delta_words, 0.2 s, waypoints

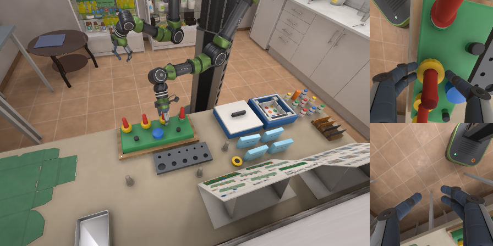R -361 602 1000, 0 100 0, 99 0 -15, 37, tips 0 -28 146, 12 27 147, -12 26 147. L -85 713 606, -1 100 1, 37 1 -93, 53, tips 0 35 145, 12 -35 147, -12 -35 147. Base. Camera 814, 3 78 63, 100 -4 0

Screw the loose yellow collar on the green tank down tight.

R right 0 open 1t500499500i500500500m500500500 L right 1 ccw 36 tipright 1 open 1t500500500i500500500m500500500 B500500500
